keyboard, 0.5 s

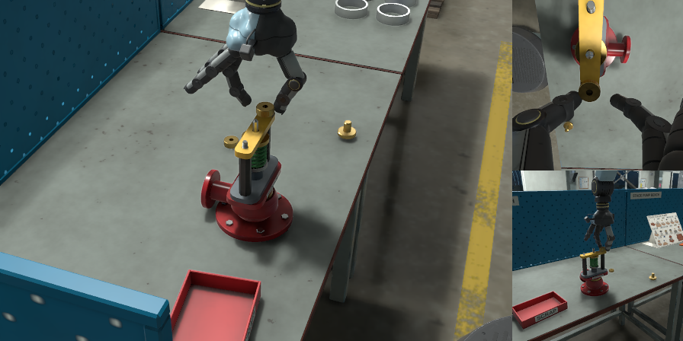R 17 657 1073, 0 100 0, -94 0 34, 43, tips 0 -36 176, 30 125 157, 0 30 178, -30 125 157. Camera 881, 1 61 79, 100 -1 0

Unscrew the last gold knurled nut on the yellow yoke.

> d14 s22 x4
